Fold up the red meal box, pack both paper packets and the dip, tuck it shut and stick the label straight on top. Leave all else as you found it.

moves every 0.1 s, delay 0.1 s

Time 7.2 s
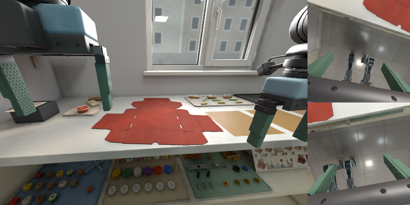C520 R564538297500600500599500514110e625518266 L464517291501600499599499514110e404499257 E492520

hold
R500499500 L500499500
R500496500e500496499 L500496499e501497500
R500491499e500491499 L500491499e501493500
R500487499e500487498 L500487499e501488499
R500484499e500484497 L500484499e501484497
R500481499e499481497 L500482499e502481496
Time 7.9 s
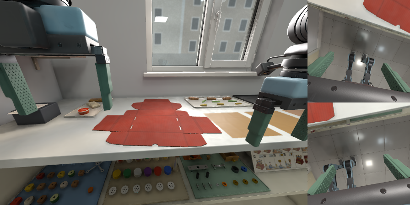C520 R564538298501600500599499514110e625519267 L464518292501600499599500514110e405500258 E492520

R500477500501500500500e499479497 L500478500e503479496
R500475500e498478498 L500474500501500500500e504477495
R500475500e498478498 L500474500e504475494
R500479500e498479498 L500479500e503478496
R500479500e499479498 L500480500e503479496
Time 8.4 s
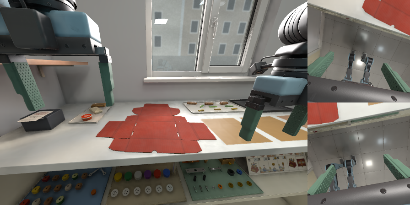C520 R564538302500600501599499514110e623520270 L463517295500600500599500514110e406500260 E492520

R500481500e499480497 L500481500e502480497
R500481500e499480497 L500480500e502480497
R500480501e499479498 L500480500e503479497
R500479501e498479498 L500479500e503478496
R500480500e499480498 L500480500e503479496
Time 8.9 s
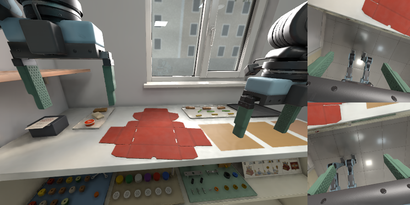C520 R563539306501600501599499514110e622521273 L463518299500600500599500514110e406501262 E492520

R500481500e499480497 L500481500e502481497
R500481500e499480498 L500481500e502481497
R500481500e499481498 L500481501e502481497
R500480500e499480498 L500480501e502480497
R500479500e499479498 L500479500e503479497
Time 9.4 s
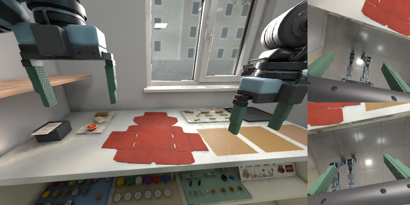C520 R563539309501600501599499514110e621521274 L462518302501600500599499514110e407501263 E492520

R499479500e499479498 L500479500e502479497
R499478500e499478498 L500479500e503478497
R500477500e499478498 L500478500e503477496
R500478500e499479497 L500478500e503478497
R500480500e500480498 L501480499e502480497
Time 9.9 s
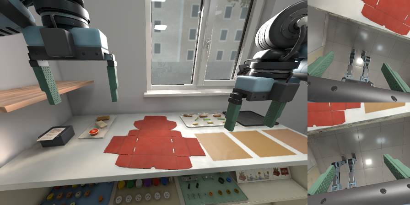C520 R562539312501600501599499514110e620521276 L462518305500600500599500514110e408501264 E492520

R500480500e499480498 L500480500e502480497
R500478500e499479498 L500478500e503478496
R500480500e500480497 L500479500e502479497
R500479500e499479498 L500478499e502478497
R500477500e499478497 L500477500e503477496
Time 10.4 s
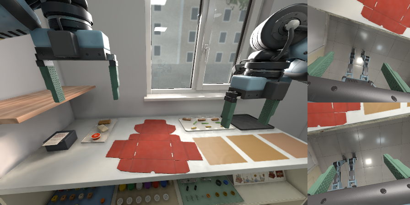C520 R562539315501600501599499514110e618521279 L462519309500600500599499514110e409501266 E492520

R500477500e499478497 L500478500e503478496
R500479499e499480497 L500480500e502480497
R500479500e499480497 L500479500e502479496
R500478500e499479496 L500478499e503477495
R500479500e499479496 L500479499e504478495
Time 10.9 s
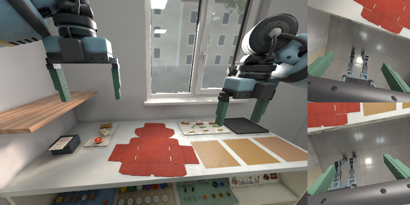C520 R561541320501600501599499514110e617522282 L461520314501600501599499514110e410503269 E492520

R500481500e498481496 L500481500e504480496
R500485501e499482496 L500485501e503483497
R500489501e499483495 L500489502e503485496
R499494501e499489496 L500495502499500500500e503490497
R500499501499500500500 L499500502
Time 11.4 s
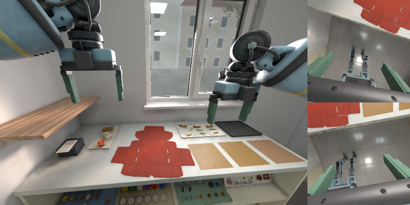C520 R560545329501600501599499514110e615525289 L460524323500600501599499514110e410506275 E492520

R500499502 L500499502
R500501501 L500500501
L500497499
hold
hold
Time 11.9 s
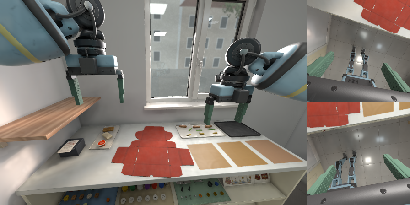C520 R559547331501600500599499514110e614527290 L459527325500600499599500514110e410507277 E492520

E504507
E515530
E530560
E543584
E546590
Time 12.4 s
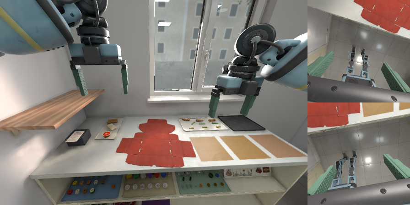C526 R564545329501600500600499509110e617524285 L464524327500600499600500509110e413505281 E495526

E537573
hold
hold
hold
hold
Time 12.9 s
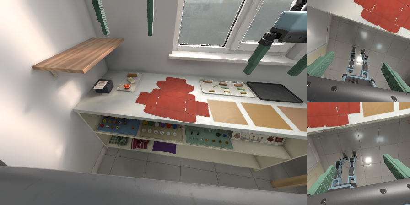C545 R580538319501600500600499492110e625518267 L481518335500600499600500492110e423498298 E505546

hold
R500499500
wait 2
R499501500500500501500
R496502501500501502500
R493504503500502504500
R490507505501502505500
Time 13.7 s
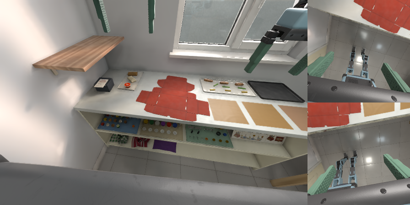C546 R580538319499600500600501491110e625518267 L481517335500600500600500492110e423498298 E505546

R487509506501503507500
R484509506500504508500
R481511506500505510500
R478512507500506512500
R475512508499507513500
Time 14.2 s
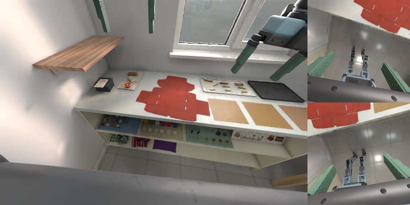C546 R572543322486599501598514485110e625521268 L481517335500600500600500492110e423498298 E505546

R473512508499508515500
R470512508498509517500
R469511508497510518500
R467509508495512519500e501520505
R466508508493513521500
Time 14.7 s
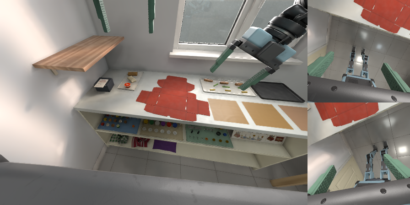C546 R557550326459591502586540469110e626528271 L481517335500600500600500492110e423498298 E505546

R466506509492514523500
R467504510490516524500
R469500510488516524500e502524501
R471498511487517525500e502526500
R474496512485518527500e502526498
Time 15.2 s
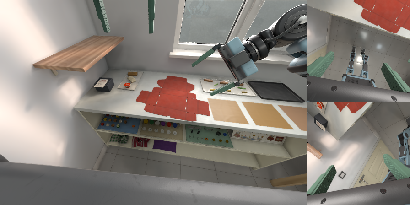C546 R539553331426567505551561440110e626540272 L481517335500600500600500492110e423498298 E505546

R479494515482519528500e502526497
R484493517480519528500e502526496
R489494519478520528500e501527495
R496493522477520529500e501526493
R502495523476520530500e501526491
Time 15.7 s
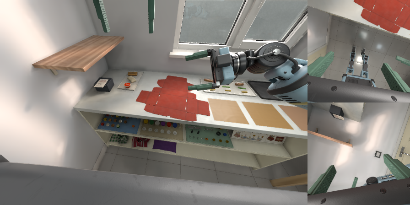C546 R528550339406527520495546411110e627554271 L481517335500600500600500492110e423498298 E505546

R507498525474520531500e501527491
R511497524473519532500e500526491
R513498523472517534500
R514497521471516536500
R516501519469514538500
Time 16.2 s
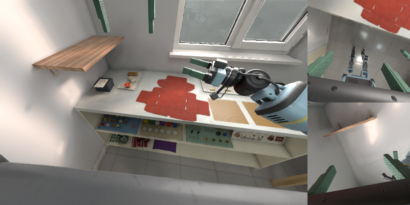C546 R531548352414490550452482414110e627568266 L481517335500600500600500492110e423498298 E505546

R518504517469513540500
R520510516469512541500
R522516514469512541500e491527492
R524523511469512540500e492522491
R525530507469512539500e492523490
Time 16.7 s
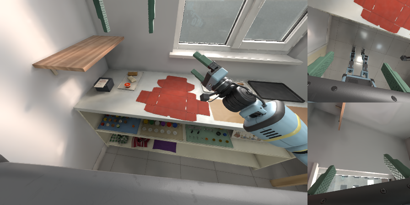C546 R541552361445476580477412458110e623582262 L481517335500600499600500492110e423498298 E505546

R524538503469512538500e491524488
R523544499470513536500e490524487
R522545495471514534500e490522487
R520550490472514532500e491521486
R517549485474515530500e491519486
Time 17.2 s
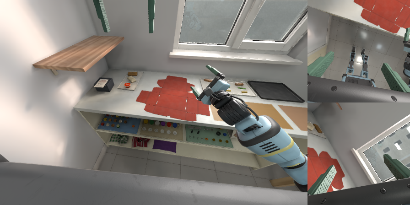C546 R554573362477501597540409511110e619594256 L481517335500600500600500492110e423498298 E505546

R515549481474515527500
R513547477475515525500
R511546474477515522500
R509543472478515520500
R507538471479514517500
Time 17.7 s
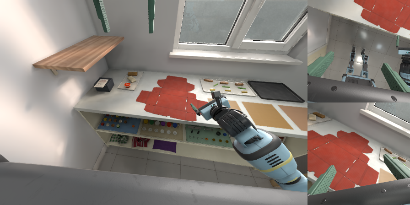C546 R562599350494540591583451527110e614604247 L481517335500600500600500492110e423498298 E505546

R506535469480514515500
R504532469482513513500
R503528471484512511500
R503523473485510510500
R502520474486509508500
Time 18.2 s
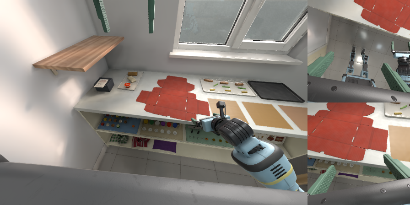C546 R565617334500568573598484515110e611610240 L481517335500600500600500492110e423498298 E505546

R501518476488508506500
R501514480490507505500
R501511483492506504500
R501508487494504503500
R501506490496503502500
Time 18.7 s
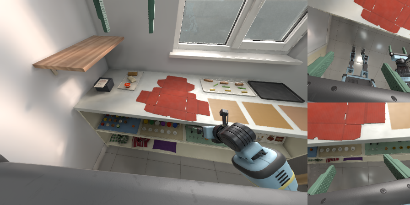C546 R566625322501582557600498502110e609612235 L481517335500600500600500492110e423498298 E505546

R500503494497502502500
hold
hold
hold
L501500500
L503502500499499499500
